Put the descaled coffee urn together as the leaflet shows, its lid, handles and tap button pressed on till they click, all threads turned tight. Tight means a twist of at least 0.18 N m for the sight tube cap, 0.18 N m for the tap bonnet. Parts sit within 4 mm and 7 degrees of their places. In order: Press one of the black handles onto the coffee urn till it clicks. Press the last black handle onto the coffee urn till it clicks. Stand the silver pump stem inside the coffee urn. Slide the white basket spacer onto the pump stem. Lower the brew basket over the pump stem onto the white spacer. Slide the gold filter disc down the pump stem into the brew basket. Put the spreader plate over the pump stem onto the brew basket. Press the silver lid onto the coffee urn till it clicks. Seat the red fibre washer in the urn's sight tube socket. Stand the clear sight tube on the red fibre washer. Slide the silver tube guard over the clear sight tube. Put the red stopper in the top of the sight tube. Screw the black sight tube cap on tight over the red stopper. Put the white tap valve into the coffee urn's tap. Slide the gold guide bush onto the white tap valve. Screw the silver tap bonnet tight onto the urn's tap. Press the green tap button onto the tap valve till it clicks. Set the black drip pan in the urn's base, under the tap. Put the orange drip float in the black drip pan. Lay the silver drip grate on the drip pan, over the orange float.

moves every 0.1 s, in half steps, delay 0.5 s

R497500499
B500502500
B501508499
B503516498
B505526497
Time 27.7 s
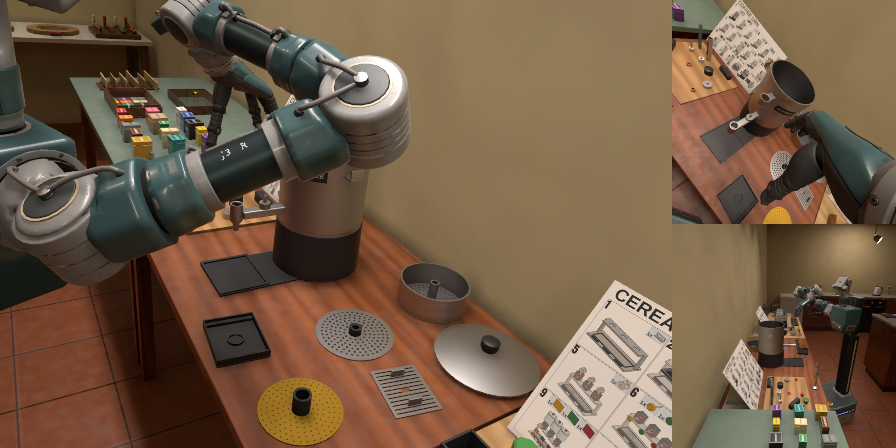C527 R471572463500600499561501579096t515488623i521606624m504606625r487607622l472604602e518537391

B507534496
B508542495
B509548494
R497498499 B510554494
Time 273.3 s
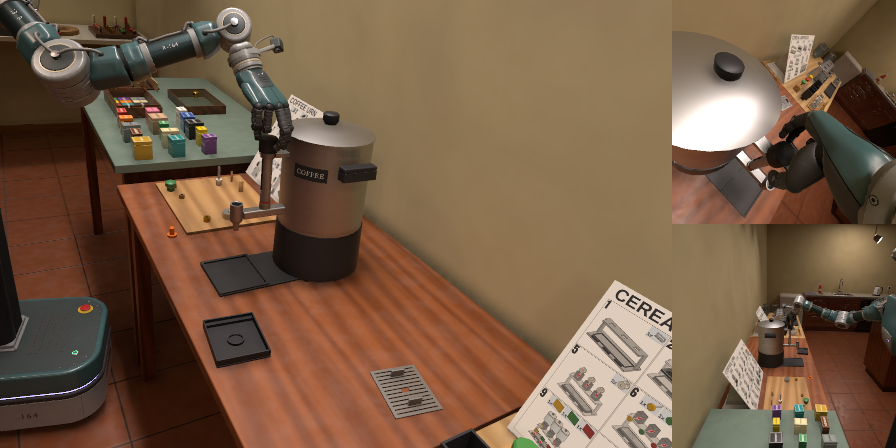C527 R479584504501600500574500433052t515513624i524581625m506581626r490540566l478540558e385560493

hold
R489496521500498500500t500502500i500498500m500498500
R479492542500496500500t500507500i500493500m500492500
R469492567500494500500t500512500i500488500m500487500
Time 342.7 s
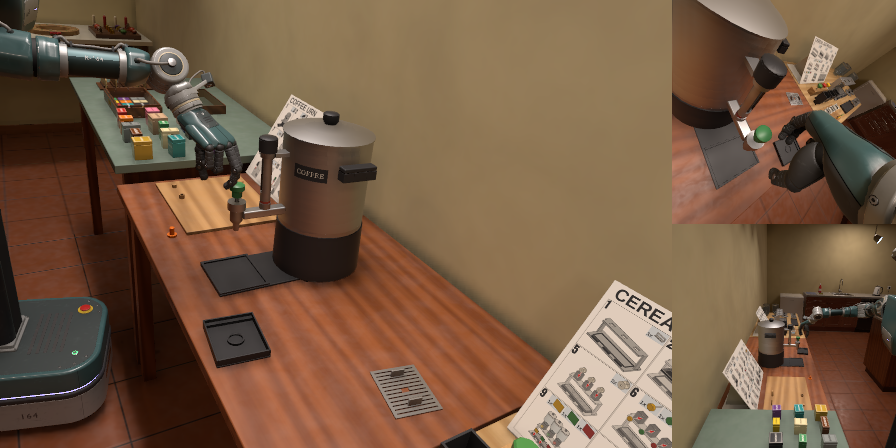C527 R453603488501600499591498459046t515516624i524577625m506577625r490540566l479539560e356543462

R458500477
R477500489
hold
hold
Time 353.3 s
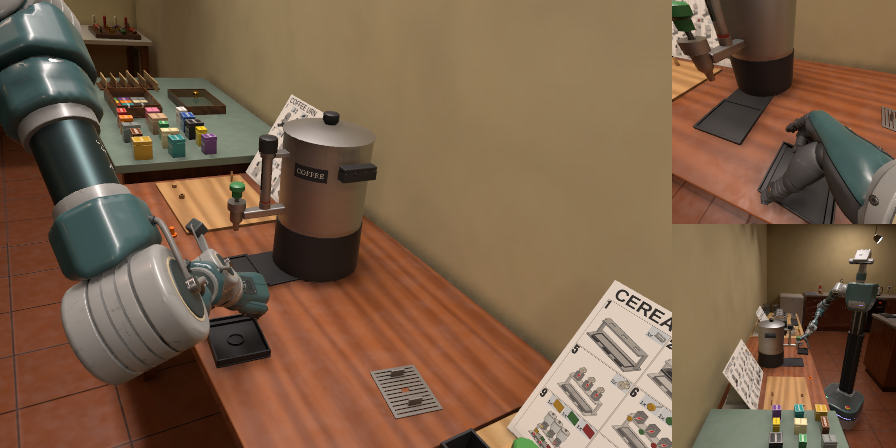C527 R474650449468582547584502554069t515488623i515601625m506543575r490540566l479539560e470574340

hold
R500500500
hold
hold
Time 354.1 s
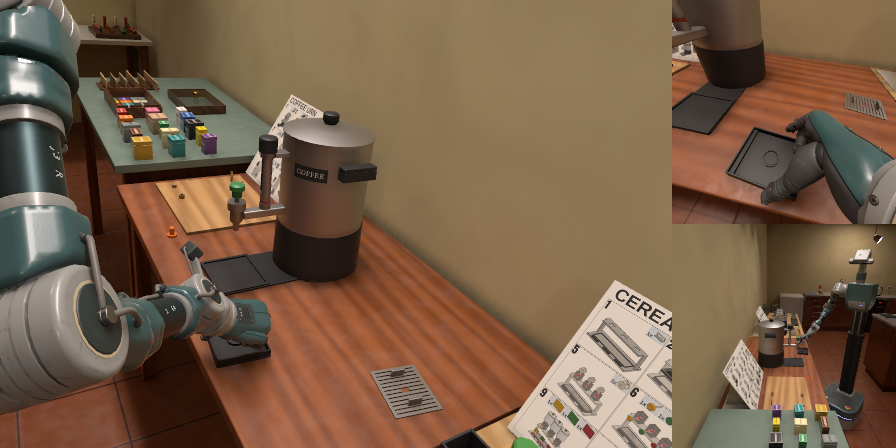C527 R478653436477584548590500543069t515488623i515601625m506543575r490540566l479539560e456574330

R499502503
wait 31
R494506513500502500500
R489516521
R487524524
R490528521
R494526513
R497522503i500505498e500510511
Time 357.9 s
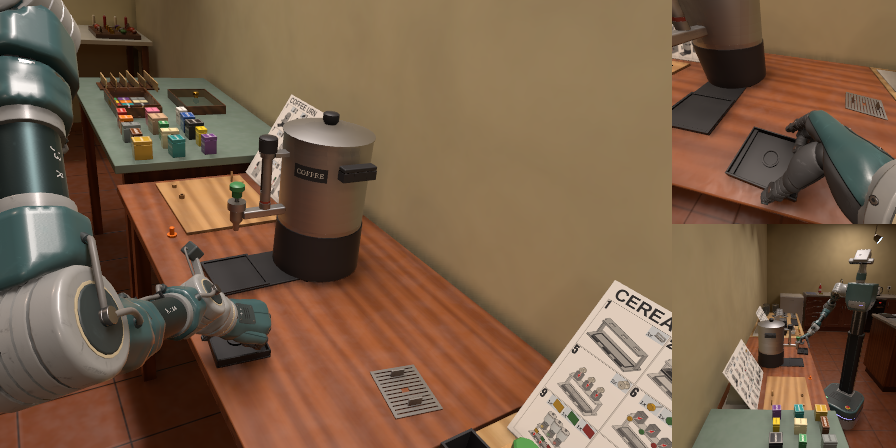C527 R478654436477584548590500543069t515488623i515601625m506543575r490540566l479539560e456574330

R497512499i500505498
Ri500505498
hold
R498502501
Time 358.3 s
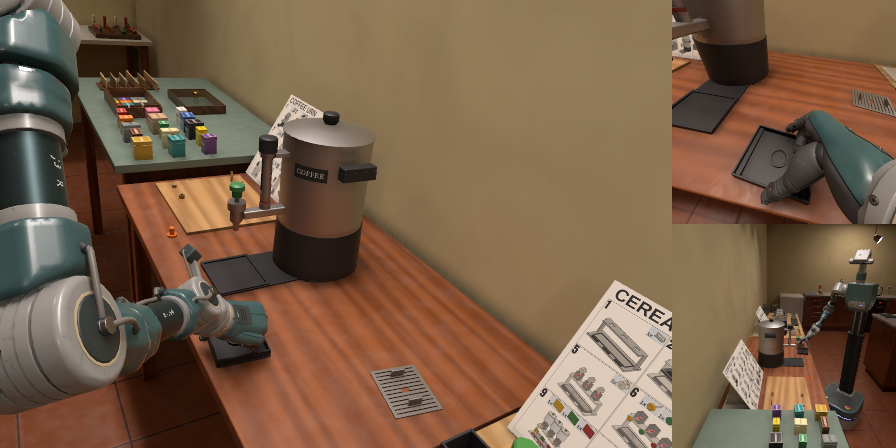C527 R477658440477584549590500543069t515488623i515601625m506543575r490540566l479539560e454579334

Ri499504498
hold
hold
hold
hold
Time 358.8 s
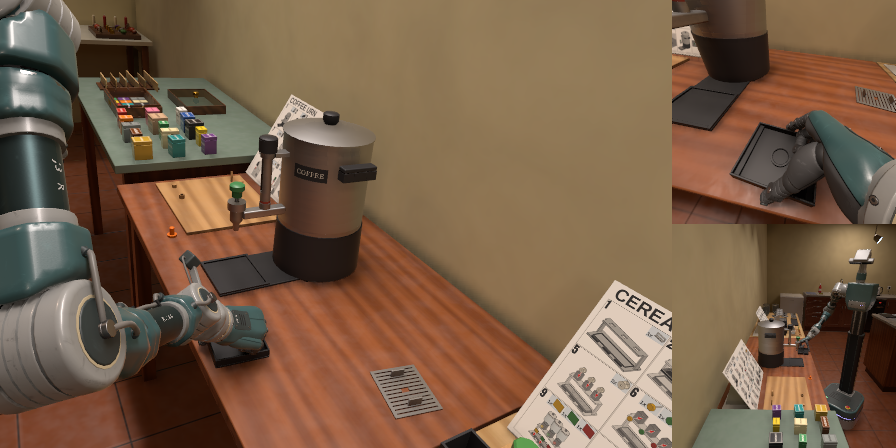C527 R476660441477584549590500543072t515487623i516605624m506543575r490540566l479539560e453581335

hold
Rt500502500
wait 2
Ri499504498
hold
Rt499502500
hold
Rt500503500i500504498
Rt500503501
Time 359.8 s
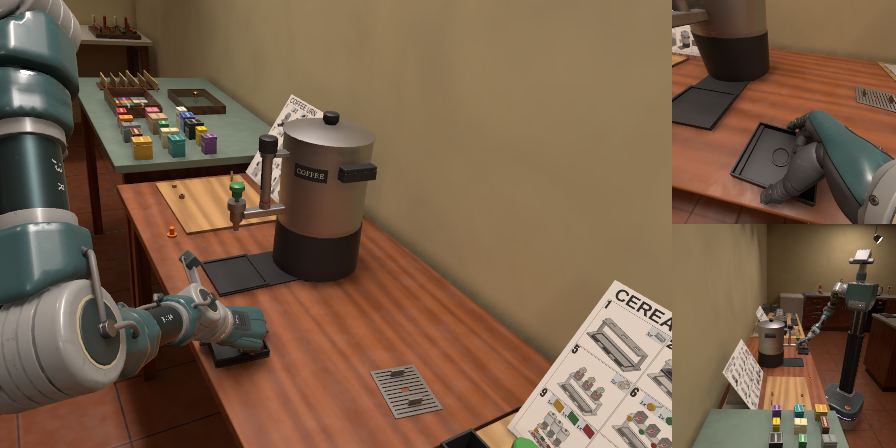C527 R476661441477584549590500543071t515488623i515605624m506543575r490540566l479539560e453581335

Ri500503498
Rt501502501
hold
Ri500503498
hold
Ri500504498
hold
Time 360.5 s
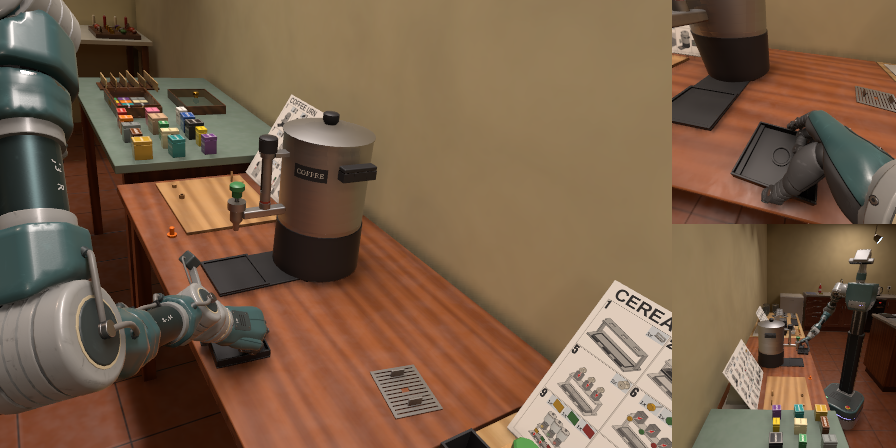C527 R476661441477584549590500543070t515490623i515606623m506543575r490540566l479539560e453581335

hold
hold
Ri500504498
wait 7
Rt500511503i500495502m500500499
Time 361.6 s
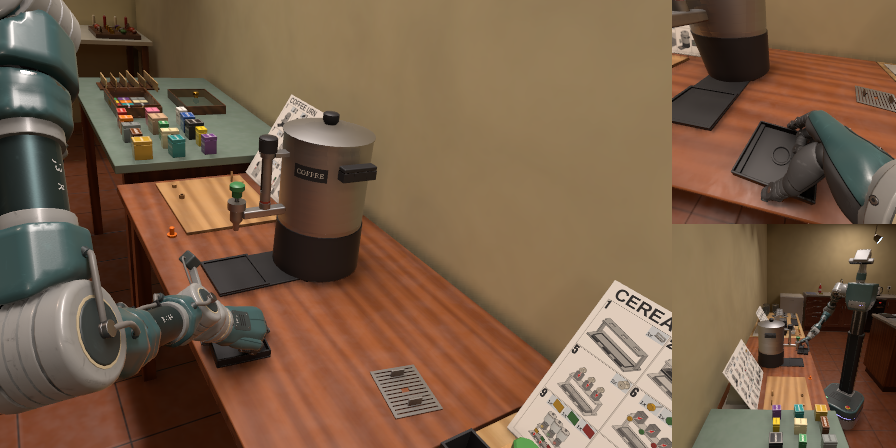C527 R476661441477584549590500543069t516491623i515608623m506543575r490540566l479539560e453581335

Rt500518503i500485504m500500497r500500497l500500498
Rt500526502i500478505l501500497
Ri500477505m500500497r500500497
R499494503t499522502i500480505m500500497r500500497l501501497
R499476503t499518502i500483504m500500497r500500497
R498462513t500517502i500482505m500500497l500500498
R492458537500498500500t501523502i500479505m500500497r500500497l500500498
R488466566500494500500t501525502m500500497l500500498
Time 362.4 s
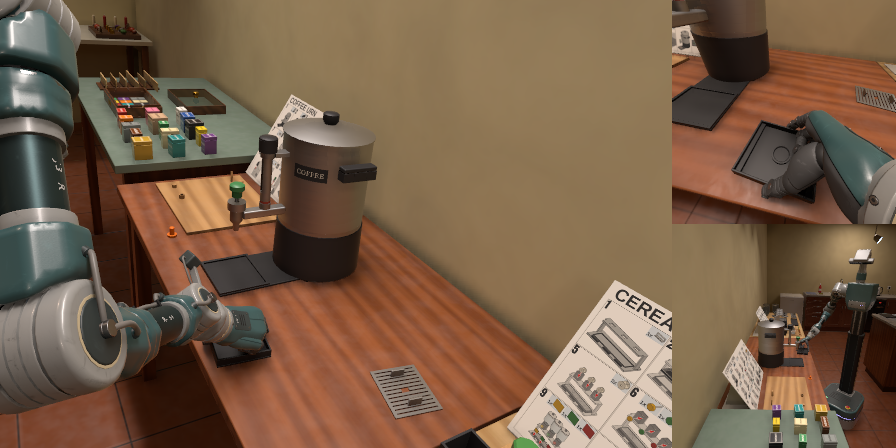C527 R476661441477584549590500543065t516494624i515606624m506543572r490540564l479539557e453581335

R484482589500492500500m500500497r500501497l500501498
R483494600500492500500t502525502m500500497l500501498e545534577
R481500605500492500500
R480502601500492500500m500501498r500501499
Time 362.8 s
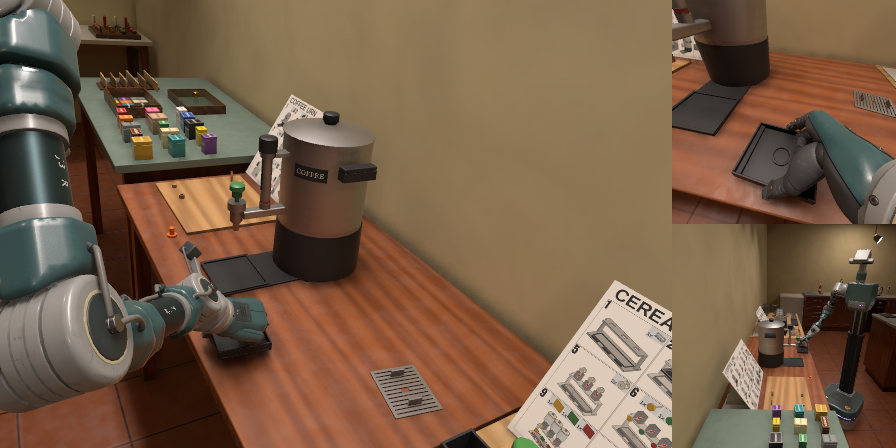C527 R476656442477584549590500543066t515492624i515604624m506544568r490540561l479540555e455579334

R475504594500494500500
R473502582500496500500l500501499
R469502567r499501499e497528561
R472502551500498500500e494522549
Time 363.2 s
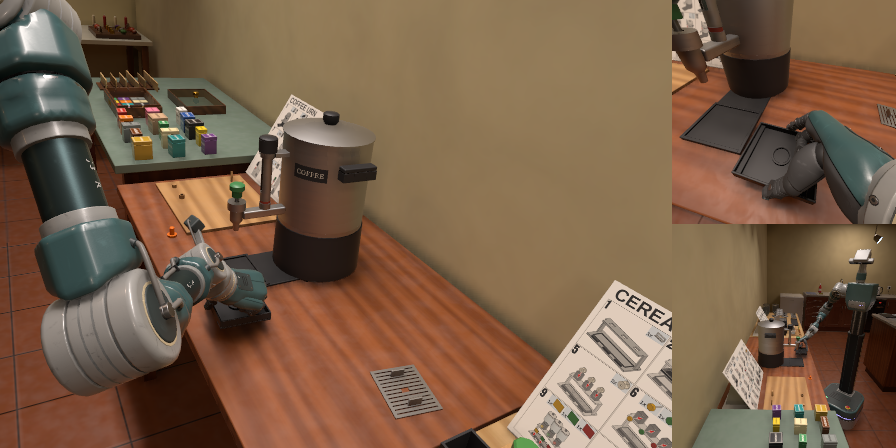C527 R473652460475584547588500547066t515493624i515604624m506544564r490541558l479541552e463584345

R477502536e491516533
R485500523e493510522
R491498510
R495498504
